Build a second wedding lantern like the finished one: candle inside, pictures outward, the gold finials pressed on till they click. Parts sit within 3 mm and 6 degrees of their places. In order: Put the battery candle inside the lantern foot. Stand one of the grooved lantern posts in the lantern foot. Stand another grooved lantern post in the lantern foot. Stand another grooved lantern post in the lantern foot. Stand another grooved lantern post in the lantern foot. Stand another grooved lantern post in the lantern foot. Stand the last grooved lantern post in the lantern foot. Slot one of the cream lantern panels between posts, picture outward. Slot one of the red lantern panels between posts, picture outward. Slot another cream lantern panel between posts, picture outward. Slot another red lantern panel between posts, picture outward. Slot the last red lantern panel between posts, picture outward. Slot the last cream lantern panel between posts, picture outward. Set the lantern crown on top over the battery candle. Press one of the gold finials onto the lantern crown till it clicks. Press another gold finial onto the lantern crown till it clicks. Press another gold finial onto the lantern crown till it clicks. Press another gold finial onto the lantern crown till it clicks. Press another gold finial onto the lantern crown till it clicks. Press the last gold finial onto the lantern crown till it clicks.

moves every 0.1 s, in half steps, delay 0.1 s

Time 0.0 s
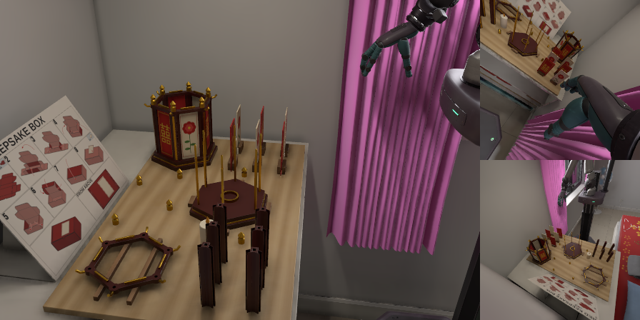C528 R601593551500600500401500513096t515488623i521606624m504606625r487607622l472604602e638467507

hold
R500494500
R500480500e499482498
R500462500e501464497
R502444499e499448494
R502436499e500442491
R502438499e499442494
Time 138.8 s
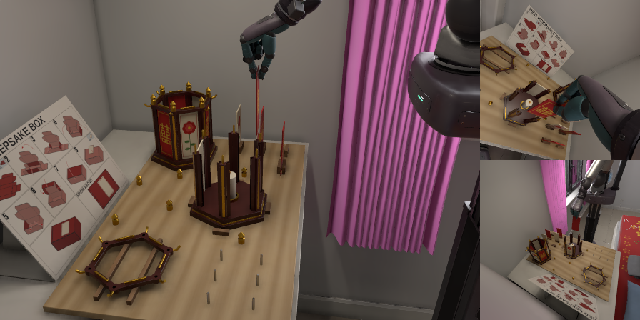C528 R510577492499599510403497522000t515538625i517551626m507545564r490542558l479540553e578457445

R502552495
R503528503
hold
hold
R503500501
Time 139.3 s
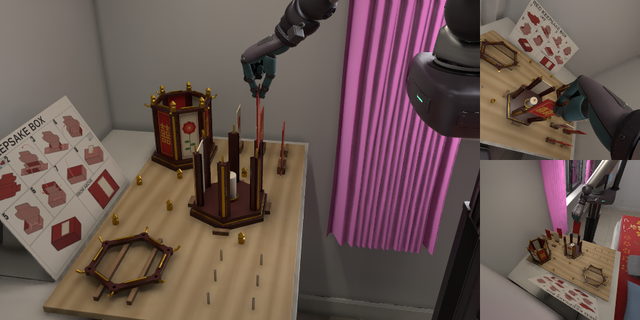C528 R510586491499599511403497522000t515538625i517551626m507545564r490542558l479540553e567467435

hold
hold
hold
hold
R504498505
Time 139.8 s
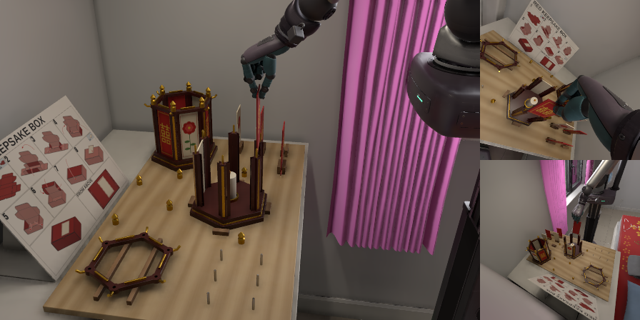C528 R510586491499599511403497522000t515538625i517551626m507545564r490542558l479540553e566467435

hold
R504500505
hold
hold
hold
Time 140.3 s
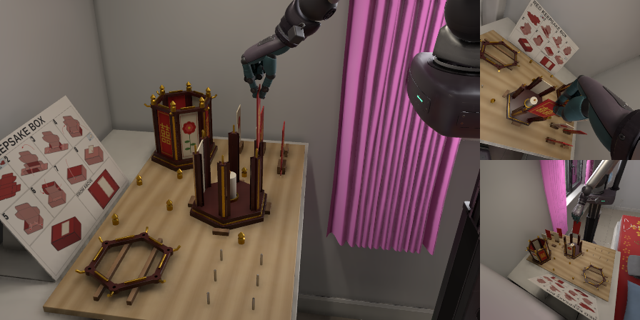C528 R510586491499599511403497522000t515538625i517551626m507545564r490542558l479540553e566467435

R503500503
R503504503500502500500
R503508503
R503510501
R504510500
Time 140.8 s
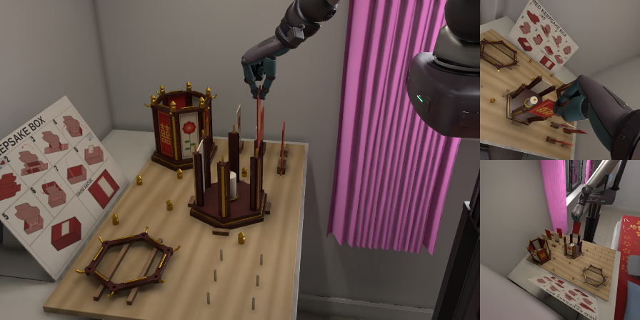C528 R510587491499599511403497523000t515538625i517551626m507545564r490542558l479540553e565468434

R504508498
R503504497501500502500
R503502497
R502504499
R503506503498500501500
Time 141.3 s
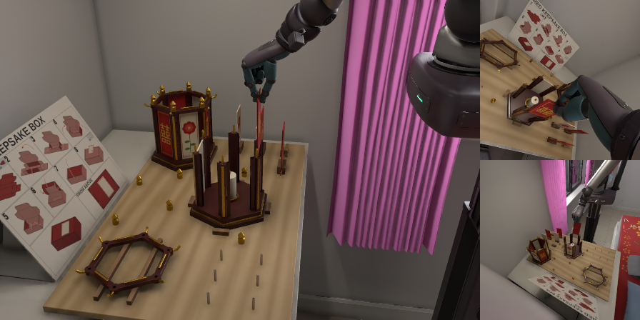C528 R511588491499599511403497523000t515538625i517551626m507545564r490542558l479540553e564470432

R502508510494500501500
R504510518489500500500
R504514524486500502500
R506514528484500503500
R507510521487500501500
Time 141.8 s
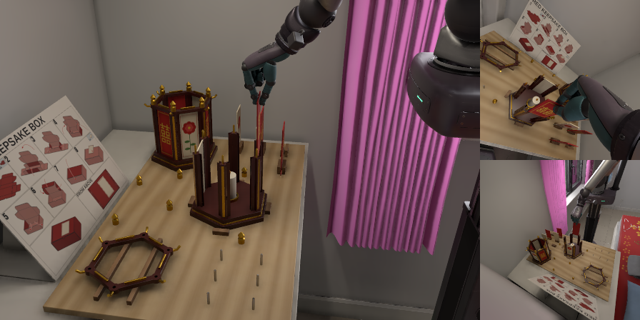C528 R511591493499600506403497523000t515538625i517551626m507545564r490542558l479540553e560471435

hold
R504500505
hold
hold
R501514502
R503532501
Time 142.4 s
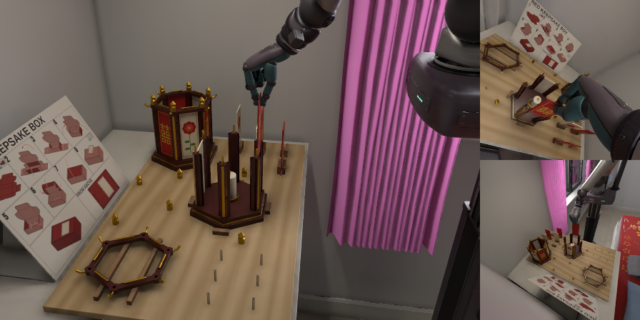C528 R511592494498600501403498523000t515538625i517551626m507545564r490542558l479540553e557472440

R503560501
R503584501
R503602501
R503610503501502502500
R503608503
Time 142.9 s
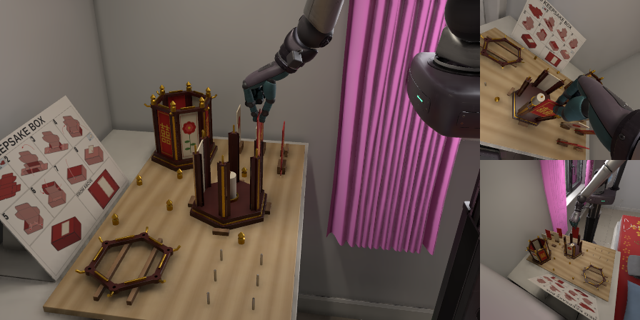C528 R511605494499600501403498523000t515538625i517551626m507545564r490542558l479540553e546485436

R503600503
R503580503e459584501
R503556503e474558505
R503532501e486530504
R503514501e494514501
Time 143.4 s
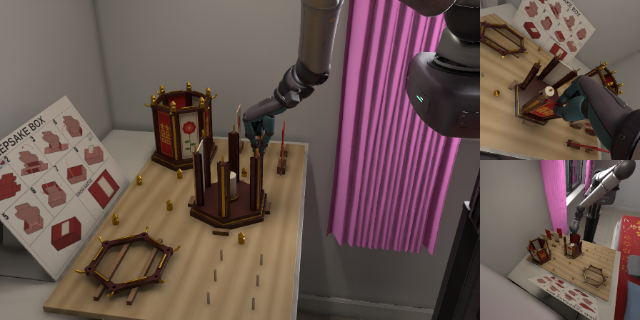C528 R511624494498600502403498524000t515538625i517551626m507545564r490542558l479540553e535506435

Re498504501
hold
hold
Rt501506498i501497499l500499500
R503502501t500502500i500499500l500499500
Rt500499500i500501500l500501500
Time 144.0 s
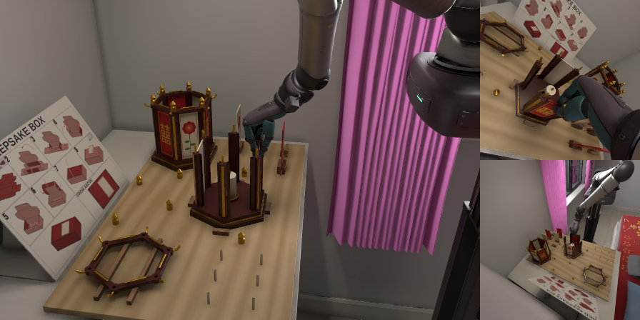C528 R511626494498600502403498524000t515538625i517552626m507545564r490542558l479540553e534507435

Rt500497500i499503501l500501500
Rt500495500i499506501
Rt501487499i498516499m500499504r500498503l501499502
Rt501490499i498517499m500499507r500498504l501499504
Rt501495499i499512499m500499507r501497504l500499503
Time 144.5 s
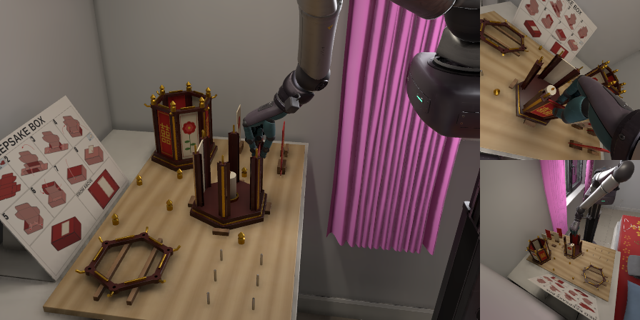C528 R511626494498600502403498524004t514532625i516556627m507545565r490542558l478540553e534508435

Ri500504500m500498504r500498503
R503490503m499499503r500500502l500500502
R503474503m499500502r500500502
R501454508
R500436515m500501502r500500502l500500502
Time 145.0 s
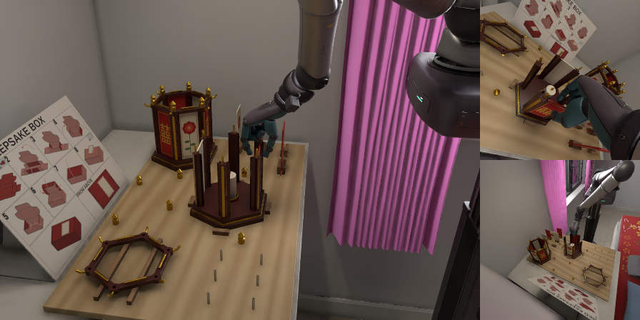C528 R511625494498600502403498524013t515527624i515567626m506542573r490539563l478539557e534506435

R495428544
R489430584497498499500
R482440624497496499500r500501501l501500501
R479454651
R479468666499496498500
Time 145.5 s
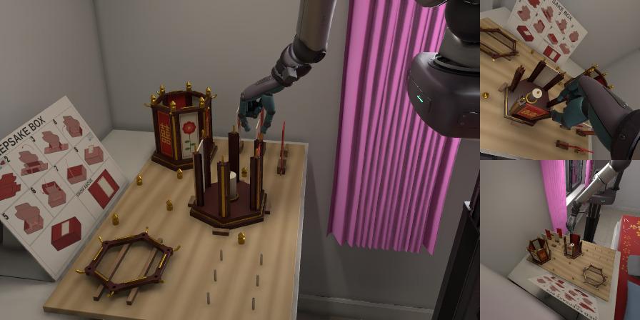C528 R509612505498600501403498523013t516527624i515566626m506543574r490540565l478539559e536495444

R479476671500494500500
R479482671500494500500
R478486674500494500500
R477494672e490554627
R477504672501496497500e495568627
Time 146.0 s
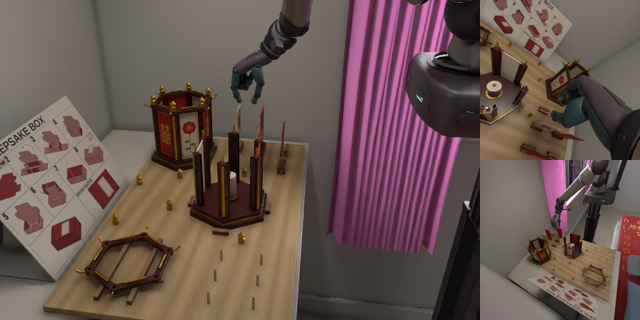C528 R504607540499600500402499519013t515527624i515566626m506543574r490540566l479539560e532498471

R479524662501496497500e500582624
R480546649500494500500e506596624
R486568618
R490584581
R493582544
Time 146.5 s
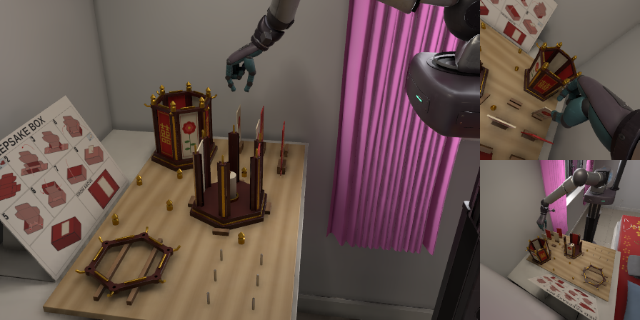C528 R499613572500600500401501516013t515527624i515566626m506543574r490540566l479539560e533515497

R497564519
R500540504
hold
hold
hold
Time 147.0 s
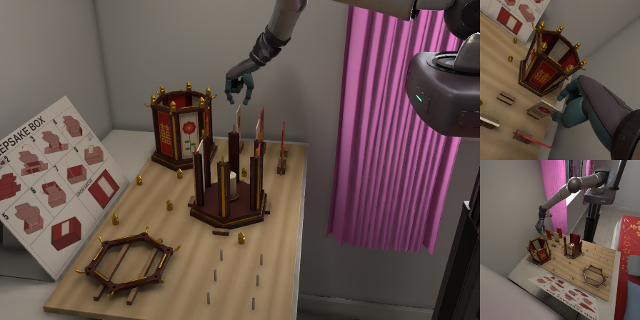C528 R498625578500600499401500515013t515527624i515566626m506543574r490540566l479539560e534525505

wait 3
R500498496
R500496496
hold
hold
R501498497
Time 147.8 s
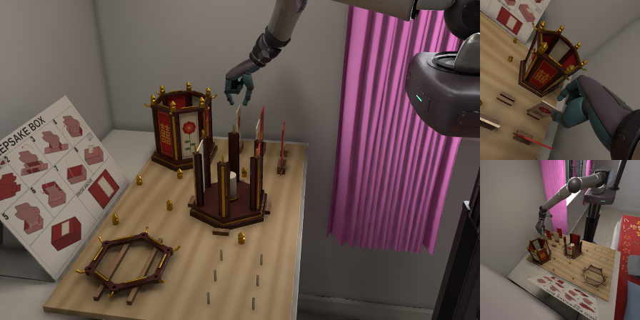C528 R498625578500600500401500516013t515527624i515566626m506543574r490540566l479539560e534524505

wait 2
R501516497t499504500i500494500
R504534498501500497500
R504544498t499504500i500494500
R504540498t500504500i500493500e498536505
R504526498t501504500i501494500
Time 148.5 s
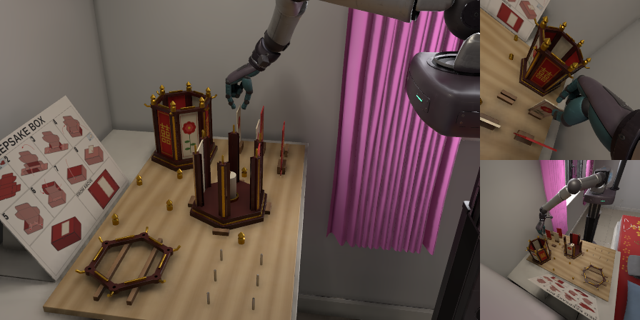C528 R498629578501600500401501515007t515530624i515561626m506543574r490540566l479539560e534527505

Rt500504500i501493499
Rt500504500i501493499
Rt500504500
Rt500504500
Rt500501500i500499500
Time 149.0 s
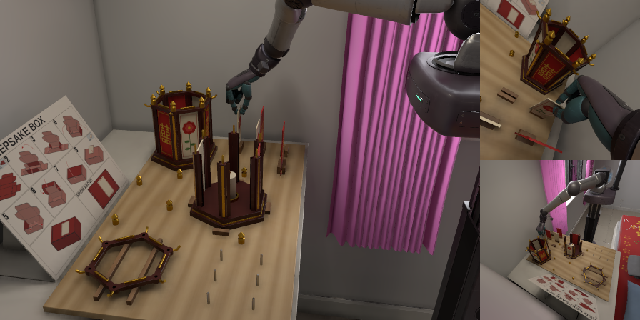C528 R498633578501600500401501515000t515536624i517552626m506543574r490540566l479539560e534530505

Rt501504498i501495498m500500499r500500499l500500499
Rt501506498i502492497m500500497r500500497l500500497
R502490499i501493497
R502480499t500508498i501493498m500500497r500500497
R501466497m500500497r500500497l501500498
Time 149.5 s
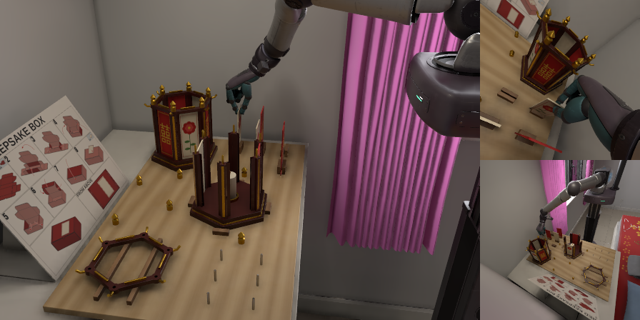C528 R498632578501600500401501516000t515536624i517550625m506544572r490540563l479539557e534530505

R501458497m500500497l501501498
R501458497m500500497r500500497l500501498
R502466499m500500497l500500498
hold
Rt501507498m500500497r500501498l500501498
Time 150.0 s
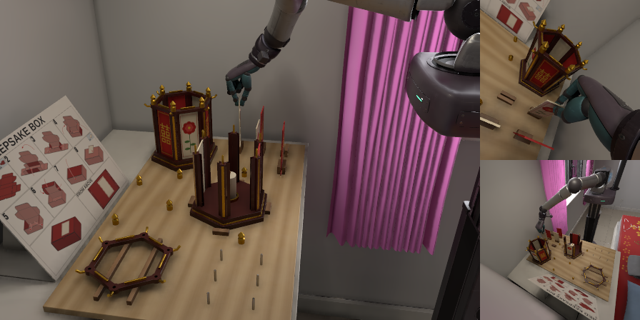C528 R498625578501600500401501516000t514537624i517550625m506544567r490540560l479540554e534525504

hold
hold
Rm500501499l501499500
Rl501499500
hold
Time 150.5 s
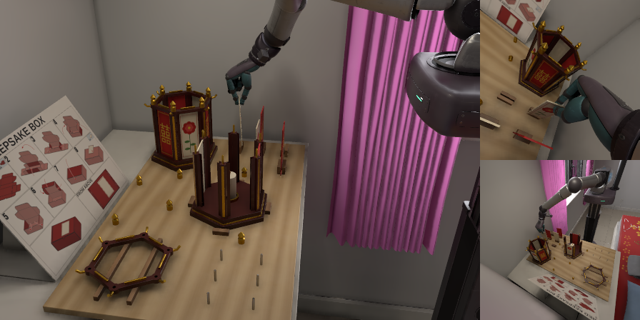C528 R498625578501600500401501516000t514537624i517550625m506544565r490541558l479541553e534524504

hold
hold
hold
hold
hold
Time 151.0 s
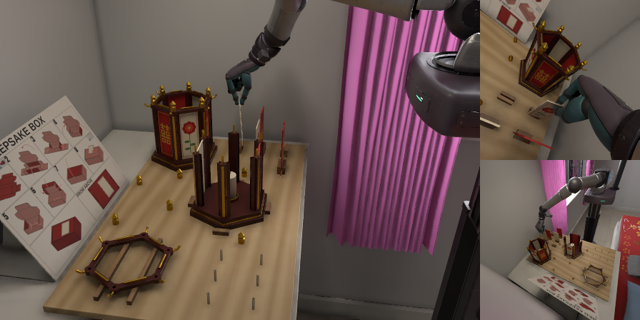C528 R498625578501600500401501516000t514537624i517550625m506545564r491541558l479540553e534524504

hold
R503482497
R503460492501498502500
R505424476501492502500e497448473
R507396457501484502500e496428456
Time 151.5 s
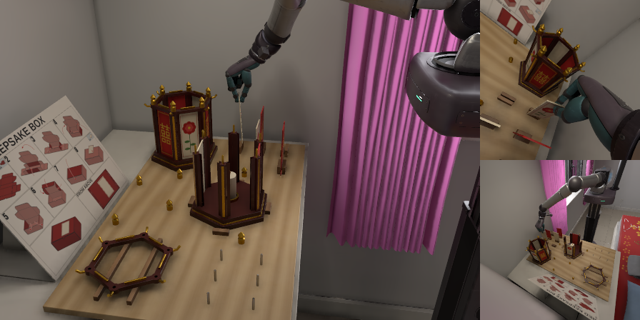C528 R498621577500600500401500515000t514537624i517550625m506545564r491541558l479540553e534523503

R512378427503472501500e498408435
R514376398503462501500e503398422
R518384372503454503500e509396411
R520394356504448505500e515400406
R522408346504442505500e522406405
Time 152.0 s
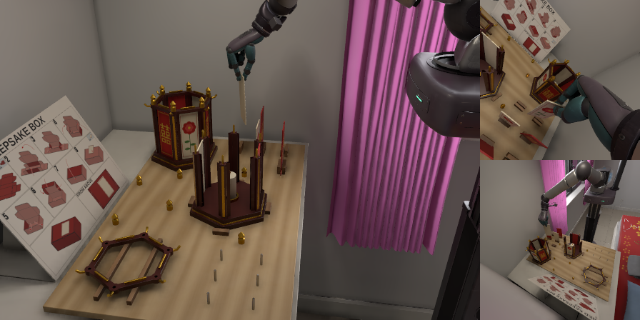C528 R500598560498600503400499492000t514537624i517550625m506545564r491541558l479540553e534504491

R524416341502440505500e528412405
R524426336502438505500e535418406
R524432336502438505500e542422407
R523448344502440504500e542434416
R521466360500446504500e537450429
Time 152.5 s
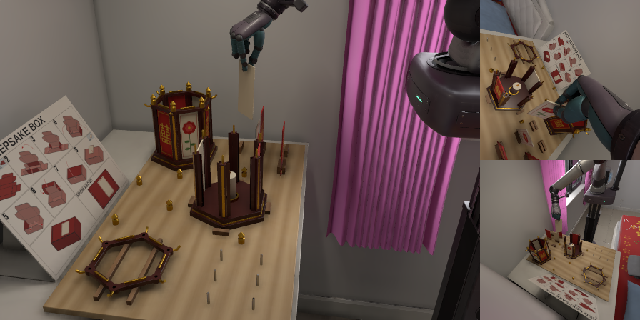C528 R504582527492600504412495452000t514537624i517550625m506545564r491541558l479540553e540486470

R518498392499458503500
R513524426499470503500
R506538460
R505540482
R502528495
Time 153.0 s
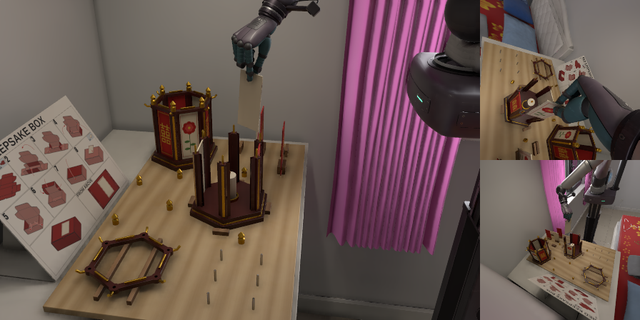C528 R506583509490599502427494432000t514537624i517550625m506545564r491541558l479540553e544480461

R504514500500498500500
hold
hold
hold
hold
